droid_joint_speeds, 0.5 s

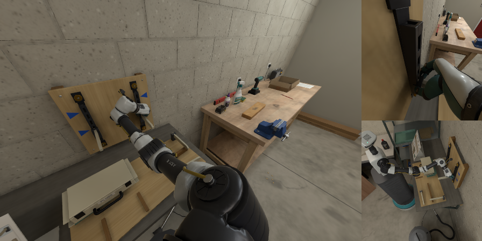R joints 54 20 50 -30 -82 107, 619 -558 258, 49 -20 -85, -38 -93 0, 31, tips 16 23 124, 24 69 126, 6 69 125, -10 43 56, -22 42 51. Torso joints 438. Base. Head -60 36. Camera 38 -82 707, 40 -71 -58, -87 -50 0

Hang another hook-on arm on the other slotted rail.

[-0.04, 0.01, 0.15, 0.03, -0.10, -0.05, 0.46, -0.002, -0.020, 0.001, 0.001, 0.024, 0.000, 0.000, 0.022, 0.001, 0.000, -0.002, 0.009, -0.001, -0.004, 0.010, 0.000, 0.000, 0.000, 0.000, 0.00, 0.00]
